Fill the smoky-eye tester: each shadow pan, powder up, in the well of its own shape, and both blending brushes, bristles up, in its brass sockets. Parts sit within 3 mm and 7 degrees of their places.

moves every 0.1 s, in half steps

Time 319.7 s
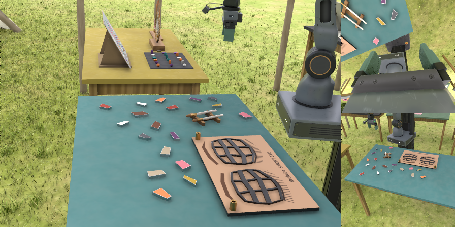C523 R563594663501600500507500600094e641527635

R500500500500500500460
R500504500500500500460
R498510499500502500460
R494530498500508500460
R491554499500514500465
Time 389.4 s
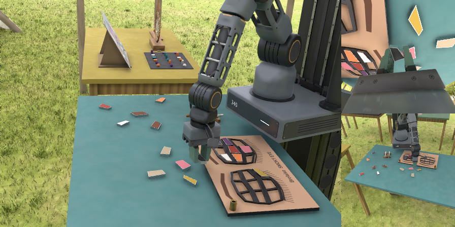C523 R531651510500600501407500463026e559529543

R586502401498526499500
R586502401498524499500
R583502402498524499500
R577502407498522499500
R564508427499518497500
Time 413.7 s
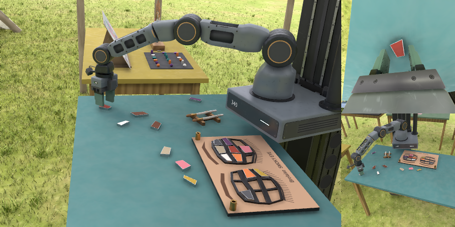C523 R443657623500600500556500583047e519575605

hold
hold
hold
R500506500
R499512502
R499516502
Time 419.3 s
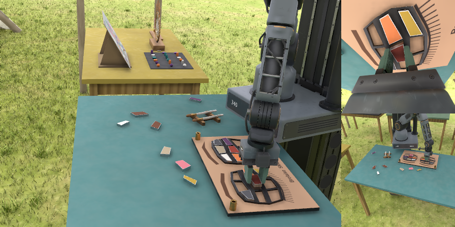C523 R566655492500600500600500507029e578530531

R500512500
R500510500
R500508500
R500508500
hold
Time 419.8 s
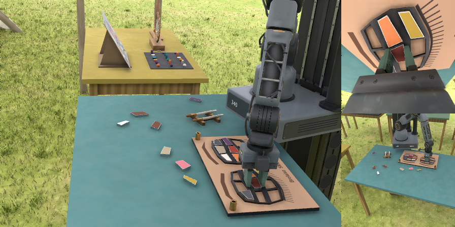C523 R566657492500600500600500507029e578532530

hold
hold
R500500500500500500510
R500500500500500500505
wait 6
R500494500
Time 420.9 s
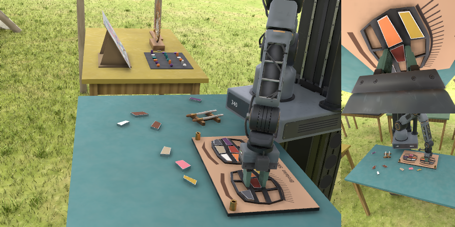C523 R566657492500600500600500507034e577532530

R499488502
R495476504
R487470508500496500516
R463476519500490500500
R436488534500484500500
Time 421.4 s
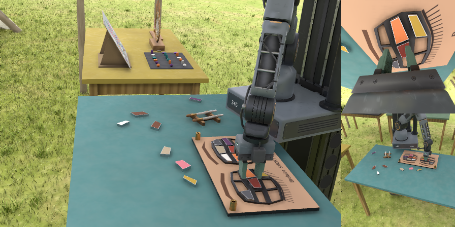C523 R561652495500600500599500511034e576528534

R410496548500478500500
R396498558500472500500
R389500560500470500500
R387500561502470501500
R389504560502470501500
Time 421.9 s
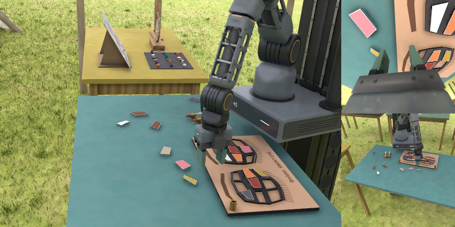C523 R534651510500600500594500535050e562528542

R397508556502472501500
R418516543500478500500
R441524530500486500500
R470524516502492501500
R488516507
